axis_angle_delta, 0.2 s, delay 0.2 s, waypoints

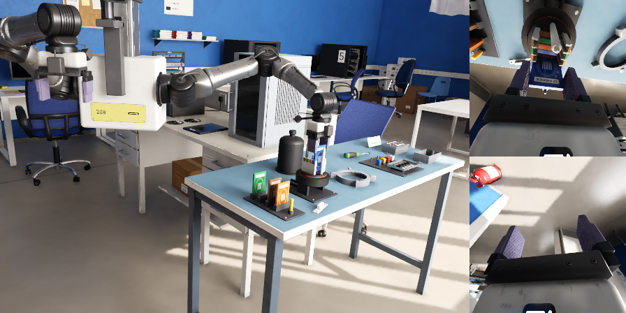R 590 32 418, 0 0 -100, 0 100 0, 94. L 115 763 188, 0 0 -100, -64 76 0, 57. Base. Camera 1516 450 575, -95 0 -30, -2 100 5

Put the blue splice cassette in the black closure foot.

right position: 0.0 0.0 0.0
left position: 0.0 0.0 -1.0; rotation: 0.19 -0.92 0.35 0.1; gripper: 4.8
base: 0.0 0.0 0.0
